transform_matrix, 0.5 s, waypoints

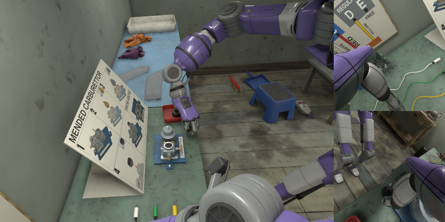R 429 -228 34, 0 0 -100, -45 89 0, 21, tips 15 27 124, 24 63 126, 6 63 125, -10 40 62. L 537 237 200, 0 0 -100, -100 0 0, 96, tips 15 12 123, 21 -106 124, 4 -106 125, -13 -107 122. Camera 500 348 623, 2 -76 -65, -100 2 -6
right matrix: -0.893 -0.449 0.002 0.429 -0.449 0.893 0.001 -0.228 -0.002 0.000 -1.000 0.034; gripper: 0.021; thumb: 0.015 0.027 0.124; index: 0.024 0.063 0.126; middle: 0.006 0.063 0.125; ring: -0.010 0.040 0.062
left matrix: 0.000 -1.000 0.000 0.537 -1.000 0.000 0.000 0.237 0.000 0.000 -1.000 0.200; gripper: 0.096; thumb: 0.015 0.012 0.123; index: 0.021 -0.106 0.124; middle: 0.004 -0.106 0.125; ring: -0.013 -0.107 0.122

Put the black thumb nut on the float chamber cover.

right matrix: -0.158 -0.987 0.005 0.474 -0.987 0.158 0.001 -0.206 -0.002 -0.004 -1.000 0.125; gripper: 0.005; thumb: 0.017 0.042 0.120; index: 0.022 0.054 0.124; middle: 0.005 0.056 0.123; ring: -0.010 0.041 0.057
left matrix: 0.001 -1.000 0.000 0.537 -1.000 -0.001 -0.001 0.237 0.001 0.000 -1.000 0.200
